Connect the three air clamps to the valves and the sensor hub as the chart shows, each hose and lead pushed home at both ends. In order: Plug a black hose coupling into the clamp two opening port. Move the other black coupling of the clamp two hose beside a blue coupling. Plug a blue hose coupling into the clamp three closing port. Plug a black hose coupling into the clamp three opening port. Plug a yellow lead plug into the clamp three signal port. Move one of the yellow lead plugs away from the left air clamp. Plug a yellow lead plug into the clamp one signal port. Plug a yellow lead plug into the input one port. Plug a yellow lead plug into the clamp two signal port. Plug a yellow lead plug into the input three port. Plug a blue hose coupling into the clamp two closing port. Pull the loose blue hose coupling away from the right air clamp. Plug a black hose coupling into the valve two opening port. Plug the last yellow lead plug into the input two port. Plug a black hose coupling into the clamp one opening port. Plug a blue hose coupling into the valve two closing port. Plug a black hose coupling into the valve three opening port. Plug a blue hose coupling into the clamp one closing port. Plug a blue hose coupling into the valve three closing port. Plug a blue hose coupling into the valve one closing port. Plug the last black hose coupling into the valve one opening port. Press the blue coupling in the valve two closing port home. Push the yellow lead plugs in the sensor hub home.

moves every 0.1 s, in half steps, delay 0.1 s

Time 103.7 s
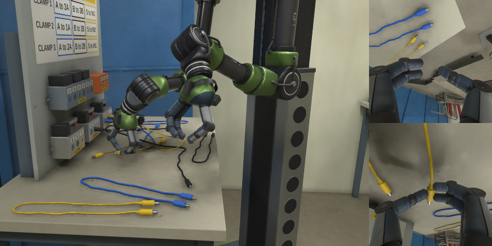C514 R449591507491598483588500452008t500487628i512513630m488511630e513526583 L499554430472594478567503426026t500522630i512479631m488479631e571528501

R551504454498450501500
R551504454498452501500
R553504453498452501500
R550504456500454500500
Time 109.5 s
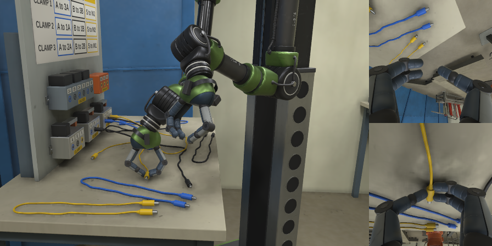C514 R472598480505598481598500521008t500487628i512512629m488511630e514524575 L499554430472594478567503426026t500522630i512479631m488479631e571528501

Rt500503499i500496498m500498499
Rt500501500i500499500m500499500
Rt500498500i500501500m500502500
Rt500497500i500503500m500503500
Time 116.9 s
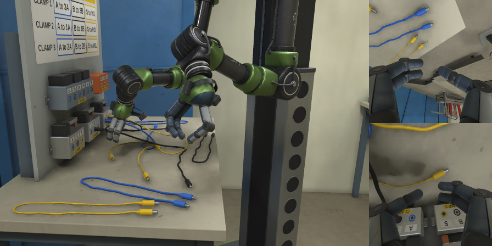C514 R438584526471595494497493400027t500478629i512522631m488521631e507525580 L499554430472594478567503426026t500522630i512479631m488479631e571528501

R503502497495486493500
R504504494491472488500
R505506492489460483500
R507508491485444478500
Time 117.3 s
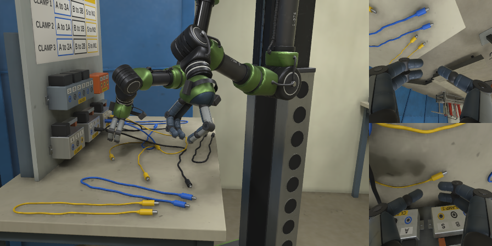C514 R439585525477597488509490401027t500478629i512522631m488521631e507525581 L499554430472594478567503426026t500522630i512479631m488479631e571528501

R509508488485434476500
R509508490483428476500
R507506491484424478500
R506504494483422483500
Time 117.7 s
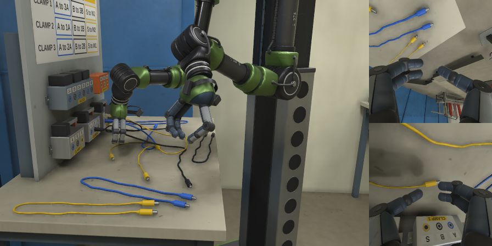C514 R440586522498597475543478413027t500478629i512522631m488521631e508526584 L499554430472594478567503426026t500522630i512479631m488479631e571528501

R507504495485420488500
R505502496485420495500
R502500499487420500500
R498498501489420504500
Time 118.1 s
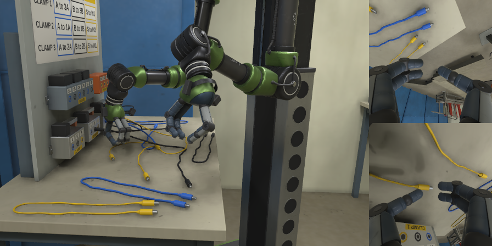C514 R441587521517594470575468442027t500478629i512522631m488521631e508526587 L499554430472594478567503426026t500522630i512479631m488479631e571528501

R496498501489420510500
R492500503490420514500
R491500503490422521500
R487498505493424528500
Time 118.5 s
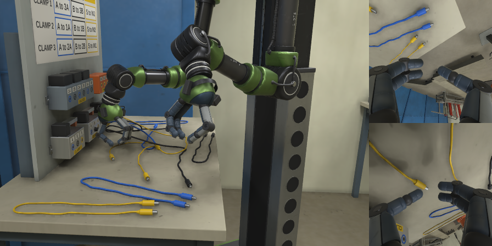C514 R441587521523594475594472483027t500478629i512522631m488521631e510526589 L499554430472594478567503426026t500522630i512479631m488479631e571528501

R483496506495428532500
R482500504496434536500
R484506502498442535500
R488512496498454530500
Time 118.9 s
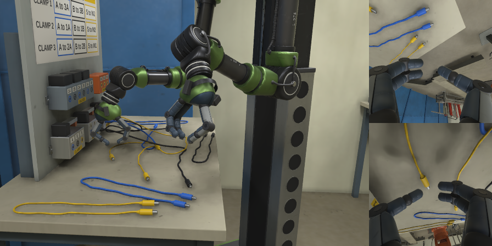C514 R437587522515597480597490521027t500478629i512522631m488521631e513527592 L499554430472594478567503426026t500522630i512479631m488479631e571528501

R494518494500466523500
R497520492499480515500
R501518491
R502512495
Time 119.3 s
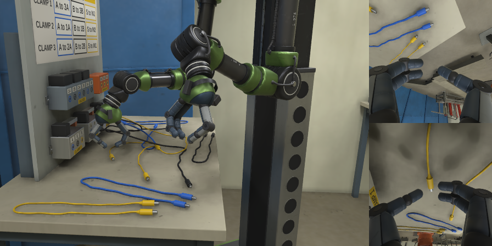C514 R436590520507598482593500536027t500478629i512522631m488521631e514527593 L499554430472594478567503426026t500522630i512479631m488479631e571528501

R503506497
hold
hold
hold
R501506502
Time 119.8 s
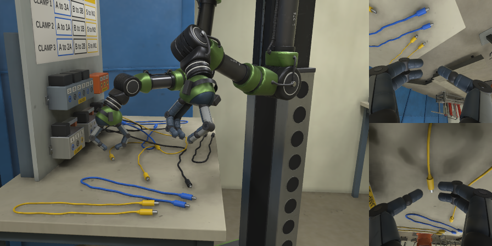C514 R436591520507598481593500536027t500478629i512522631m488521631e514527593 L499554430472594478567503426026t500522630i512479631m488479631e571528501

R501514504
R499524504
R499530504500498500500
R501530502
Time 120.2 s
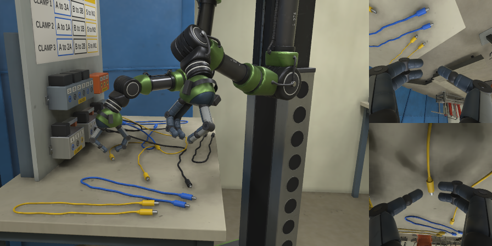C514 R436594520507598482593500536027t500478629i512522631m488521631e514527592 L499554430472594478567503426026t500522630i512479631m488479631e571528501

R501528502
R501520502
R501514502t500504500i500495500m500496500
R501508502t500505500m500495500
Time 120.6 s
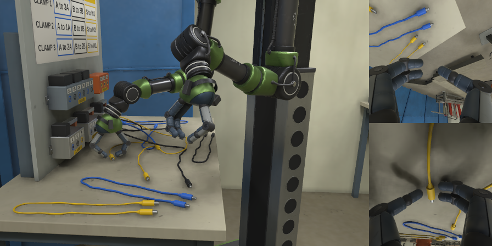C514 R436598520507598482593500537025t500478629i512521631m488520631e513527592 L499554430472594478567503426026t500522630i512479631m488479631e571528501

R503508501i500495500m500495500
Rt500505500i500495500m500495500
R503508501t500505500i500495500m500495500
Ri500496501m500495500
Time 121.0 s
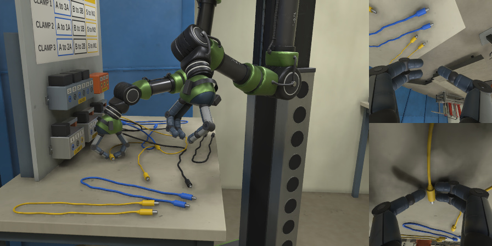C514 R436599520507598482593500537013t500485629i512514630m488514631e513527592 L500554430472594478567503426026t500522630i512479631m488479631e571528501

Rt500504501i500496501m500495500
Rt500501499i500499500m500498499
Rt500506496i500497498m500495497
Rt500510493i500493496m500492495
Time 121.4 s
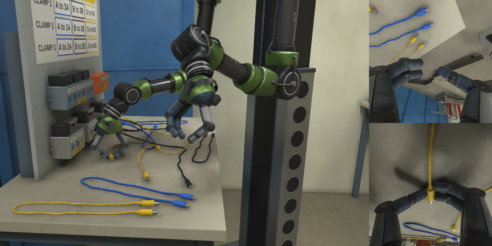C514 R436599520507598482593500537009t500486629i512512629m488512631e513527592 L499554430472594478567503426026t500522630i512479631m488479631e571528501

Rt500511493m500492495
Rm500492496
R503498503t500509495i500493498m500492496
R503492503
